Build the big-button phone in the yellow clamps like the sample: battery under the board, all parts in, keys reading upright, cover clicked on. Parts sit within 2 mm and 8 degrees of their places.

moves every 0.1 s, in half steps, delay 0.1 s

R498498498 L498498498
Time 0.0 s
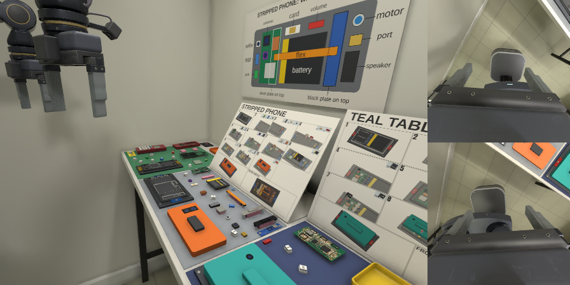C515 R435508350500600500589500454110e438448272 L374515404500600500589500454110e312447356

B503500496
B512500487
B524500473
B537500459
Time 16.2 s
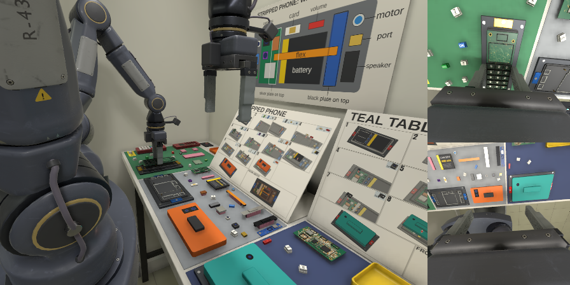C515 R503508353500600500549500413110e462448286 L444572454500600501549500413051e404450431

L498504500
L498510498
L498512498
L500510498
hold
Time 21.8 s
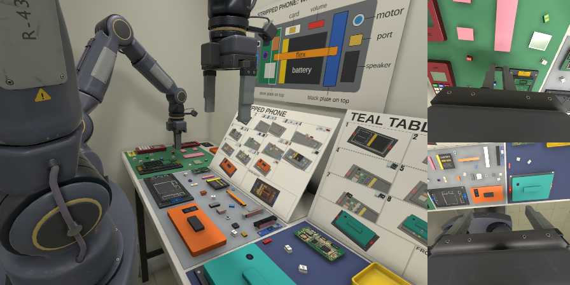C515 R503508353500600500549500413110e462448286 L459567480500600500549500413015e416456440

L493512418
L494516452
L496514480
hold
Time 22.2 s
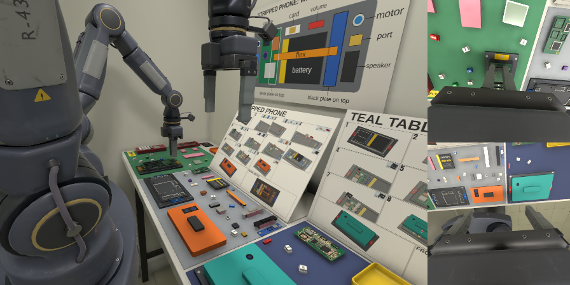C515 R503508353500600500549500413110e462448286 L458570463500600500549500413015e413453435

hold
L498498498
hold
L498504498
L496510498
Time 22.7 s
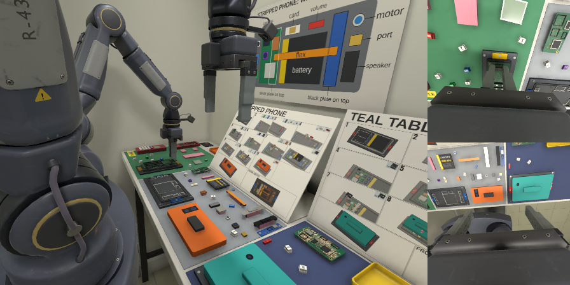C515 R503508353500600500549500413110e462448286 L458570462500600500549500413015e414453435

L496514498
L498512498
hold
hold
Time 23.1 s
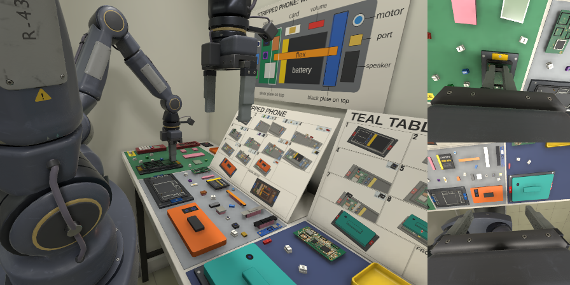C515 R503508353500600500549500413110e462448286 L458573462500600500549500413015e415454436

hold
L498498498500500500510
L498498498500500500506
hold
L500500500
hold
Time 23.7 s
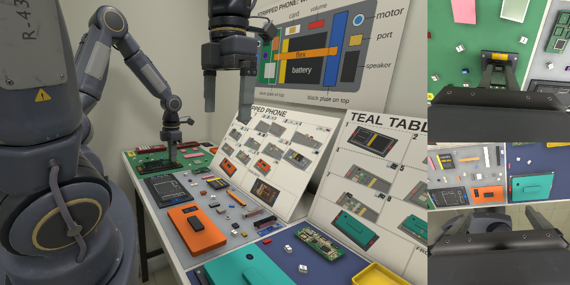C515 R503508353500600500549500413110e462448286 L457573462500600500549500413025e415454436

hold
hold
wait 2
L502482500
L514468505500502500528
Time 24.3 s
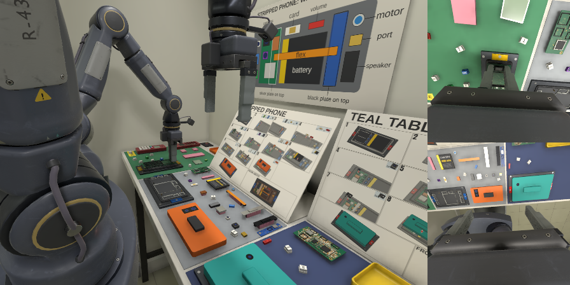C515 R503508353500600500549500413110e462448286 L458573462500600500549500413021e416454436

L550472518502506500500
L587490531500512500500
L605504535500514500500
L599512536500514500500e580542519
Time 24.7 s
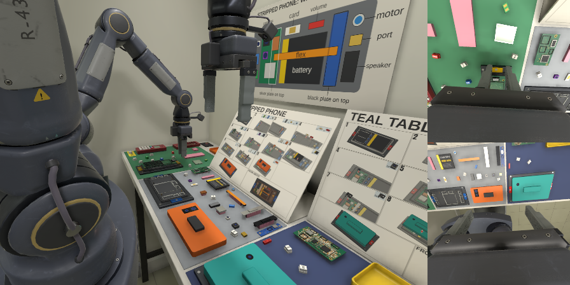C515 R503508353500600500549500413110e462448286 L470569467500600500544500410034e420455436

L568522522500510498500
L533528511
L508520503
hold
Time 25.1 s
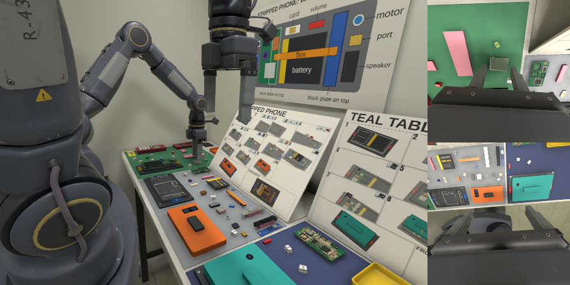C515 R503508353500600500549500413110e462448286 L482574471500600500538500408049e432462440

hold
hold
L500508500
L502518500
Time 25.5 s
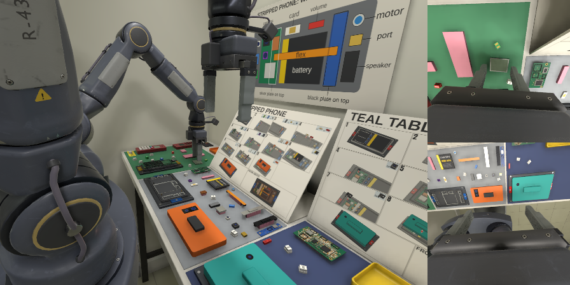C515 R503508353500600500549500413110e462448286 L482574471500600500539500408049e432463441

L502522500
L500516498
L498508498
hold
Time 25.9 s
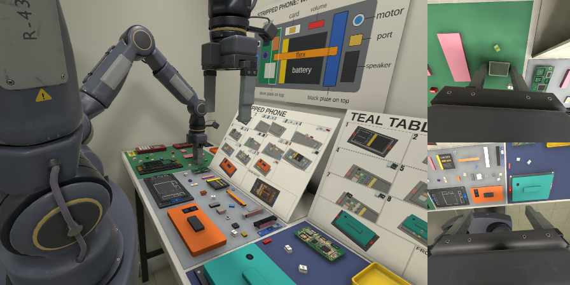C515 R503508353500600500549500413110e462448286 L483578471500600500539500408049e434465442

hold
L500500498502500500489
hold
hold
L498498500
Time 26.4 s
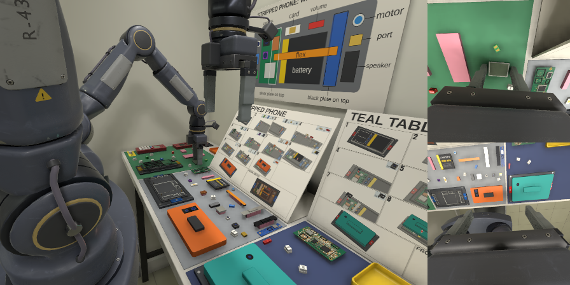C515 R503508353500600500549500413110e462448286 L483578471500600501539500408049e435465441

hold
hold
L498498498500500500496
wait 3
L498482500
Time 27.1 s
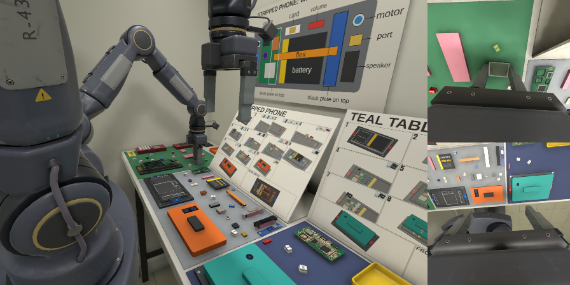C515 R503508353500600500549500413110e462448286 L483578471500600501539500408041e435465441

L494464499
L471446488500498500500
L442444477498494500500
L413460465500492500500
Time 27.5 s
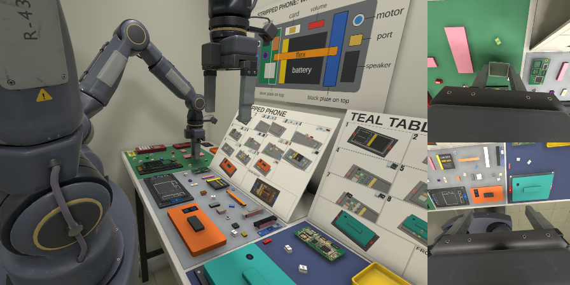C515 R503508353500600500549500413110e462448286 L479571470500600501540500408041e431461439

L394482457500490500500
L390500455500488502500
L400504460498488502500
L432512474
